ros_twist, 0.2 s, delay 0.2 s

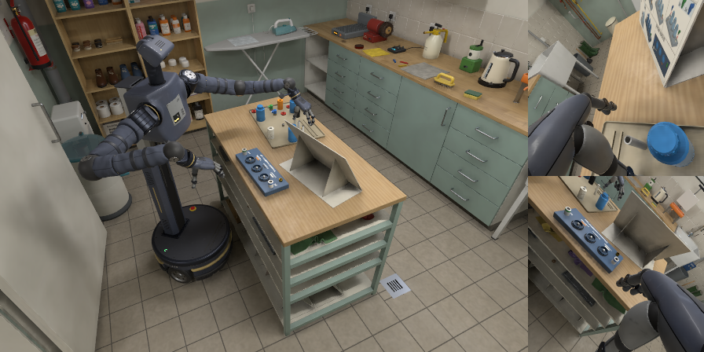R 432 -363 1093, 0 0 -100, 56 83 0, 96, tips 15 -12 123, 21 106 124, 4 106 125, -13 107 122, -28 104 102. L 674 399 966, 0 0 -100, -94 34 0, 96, tips 15 12 123, 23 -105 125, 6 -106 126, -10 -40 66, -21 -40 59. Base. Camera 994 -1260 1930, -26 73 -63, 96 29 -5

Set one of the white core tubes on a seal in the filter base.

right_twist: {linear: {x: 0.000, y: 0.000, z: 0.000}, angular: {x: 0.00, y: 0.00, z: 0.00}}
right_gripper: {position: 0.096}
right_thumb: {thumb_x: 0.000, thumb_y: 0.000, thumb_z: 0.000}
right_index: {index_x: 0.000, index_y: 0.000, index_z: 0.000}
right_middle: {middle_x: 0.000, middle_y: 0.000, middle_z: 0.000}
right_ring: {ring_x: 0.000, ring_y: 0.000, ring_z: 0.000}
right_little: {little_x: 0.000, little_y: 0.000, little_z: 0.000}
left_twist: {linear: {x: -0.002, y: 0.000, z: -0.104}, angular: {x: 0.00, y: 0.00, z: 0.00}}
left_gripper: {position: 0.070}
left_thumb: {thumb_x: 0.001, thumb_y: -0.033, thumb_z: -0.004}
left_index: {index_x: 0.004, index_y: 0.006, index_z: 0.001}
left_middle: {middle_x: 0.000, middle_y: 0.033, middle_z: -0.002}
left_ring: {ring_x: 0.000, ring_y: 0.000, ring_z: 0.000}
left_little: {little_x: 0.000, little_y: 0.000, little_z: 0.000}
cmd_vel: {linear: {x: 0.000, y: 0.000}, angular: {z: 0.00}}
